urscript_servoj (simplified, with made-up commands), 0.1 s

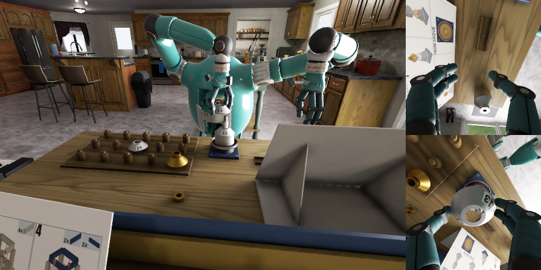R joints 149 31 -97 97 -52 73 110, 372 91 190, -1 0 -100, -91 41 1, 77, tips 0 -49 146, 12 45 147, -12 46 147. L joints 134 105 -97 110 -70 96 -131, 415 398 204, 0 -1 -100, -95 -30 0, 57, tips 0 37 146, 12 -37 147, -12 -37 147. Torso joints 414. Base. Camera 1119 260 423, -86 -28 -42, -31 95 0
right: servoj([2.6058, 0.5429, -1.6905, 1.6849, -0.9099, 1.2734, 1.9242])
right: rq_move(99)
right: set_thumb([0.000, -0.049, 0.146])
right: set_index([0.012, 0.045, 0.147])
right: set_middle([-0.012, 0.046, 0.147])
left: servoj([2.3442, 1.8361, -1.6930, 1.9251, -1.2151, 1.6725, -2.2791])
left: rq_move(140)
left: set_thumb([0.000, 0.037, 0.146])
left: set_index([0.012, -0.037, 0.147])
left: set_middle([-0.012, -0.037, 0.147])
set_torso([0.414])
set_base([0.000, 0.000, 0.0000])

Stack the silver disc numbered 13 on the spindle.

right: servoj([2.5900, 0.4707, -1.6919, 1.6379, -0.9244, 1.2503, 1.9360])
right: rq_move(129)
right: set_thumb([0.000, -0.040, 0.146])
right: set_index([0.012, 0.039, 0.146])
right: set_middle([-0.012, 0.039, 0.147])
left: servoj([2.3448, 1.8350, -1.6925, 1.9257, -1.2142, 1.6729, -2.2772])
left: rq_move(141)
left: set_index([0.012, -0.036, 0.147])
set_base([0.000, 0.000, -0.0001])
